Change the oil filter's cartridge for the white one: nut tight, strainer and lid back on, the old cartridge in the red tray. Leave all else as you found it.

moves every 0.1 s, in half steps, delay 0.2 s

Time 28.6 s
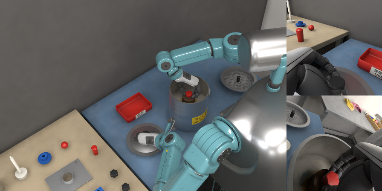C548 R531780500500600500599500483024t515527624i521566625m504565625e574720503 L481811470494570571600500509023t514472624i520433625m504434625e496776367

R498500500500512500500i500502500m500502500
R498500500500544500500t500499500i500502500m500503500
R500500500500582500500t500495500i500505500m500505500e520508524
R502502500500602500500i499506500m500505500
R502500502500606500500i499504500
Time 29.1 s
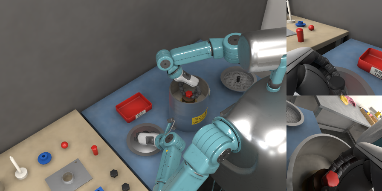C548 R531780500499600500595501468029t515525624i522569626m504568625e574721503 L481811470494570571600500509023t514472624i520433625m504434625e496776367

R500500502500608500500t500499500i499501500e572508565
R500500502500608500500i500499500
R500498500500608502500
R502500500498608502500e600502561
R502500500498608502500
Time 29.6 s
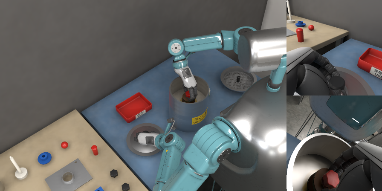C548 R531780500500600501528501404038t515520624i521574626m504573625e589724518 L481811470494570571600500509023t514472624i520433625m504434625e496775367

R500500500500606500500
R500500500500600500500e576472530
R500498500500592502500e559450522
R502500500500584502500
R502500498498576500500
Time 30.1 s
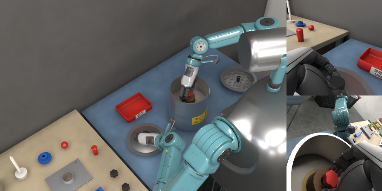C548 R531780500501600502437502422037t515520624i521573626m504573625e613721529 L481811470494570571600500509023t514472624i520433625m504434625e496775367

R500500498498570500500e510470501
R500500496498572500500e512512503
R500500498500580500500
R498500502500590502500
R496498502502598502500
